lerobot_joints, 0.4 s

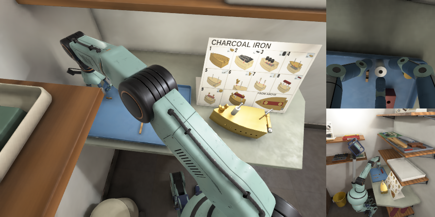R joints -41 54 41 -8 70 79, 523 456 48, 9 7 -99, 80 -61 3, 32, tips 0 -24 147, 21 12 147, -21 12 147. Torso joints 162. Base. Head -7 59. Camera 48 202 597, 51 -6 -86, -11 -99 0
{"j1.pos": -40.6, "j2.pos": 54.4, "j3.pos": 41.0, "j4.pos": -7.9, "j5.pos": 70.0, "j6.pos": 79.2, "grip.pos": 23, "thumb_x.pos": 0.0, "thumb_y.pos": -24.2, "thumb_z.pos": 146.7, "index_x.pos": 20.8, "index_y.pos": 11.7, "index_z.pos": 146.7, "middle_x.pos": -20.8, "middle_y.pos": 11.9, "middle_z.pos": 146.7, "t1.pos": 162.3, "forward.pos": 0.0, "left.pos": 0.0, "turn_left.pos": 0.0, "pan.pos": -6.5, "tilt.pos": 58.9}

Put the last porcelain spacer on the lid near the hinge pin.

{"j1.pos": -40.6, "j2.pos": 54.3, "j3.pos": 41.0, "j4.pos": -7.9, "j5.pos": 70.0, "j6.pos": 79.2, "grip.pos": 15, "thumb_x.pos": 0.0, "thumb_y.pos": -19.2, "thumb_z.pos": 146.7, "index_x.pos": 15.3, "index_y.pos": 8.6, "index_z.pos": 146.7, "middle_x.pos": -15.8, "middle_y.pos": 8.9, "middle_z.pos": 146.7, "t1.pos": 162.3, "forward.pos": 0.0, "left.pos": 0.0, "turn_left.pos": 0.0, "pan.pos": -6.5, "tilt.pos": 58.9}
